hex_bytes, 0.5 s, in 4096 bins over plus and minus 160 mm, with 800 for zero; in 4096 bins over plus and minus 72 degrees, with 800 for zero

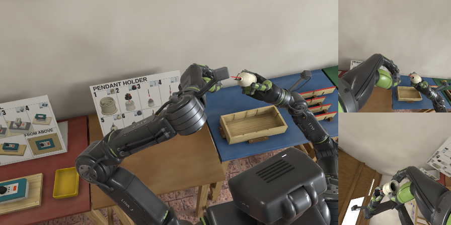R 214 597 559, -64 -61 -47, -62 6 78, 28, tips 15 24 124, 24 68 125, 6 66 125, -10 43 55, -22 42 51. L 99 519 489, 64 63 45, 47 14 -87, 14, tips 15 -30 125, 24 -59 126, 6 -60 125, -10 -43 56, -22 -42 51. Base. Camera 1137, -4 80 60, 100 4 0

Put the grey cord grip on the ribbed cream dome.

8048027F8800800800DD88008008008008008008008008008008008008008008008D784D8CE80C80B7FCFFF800800800800800800800800800800800800800800800800800800
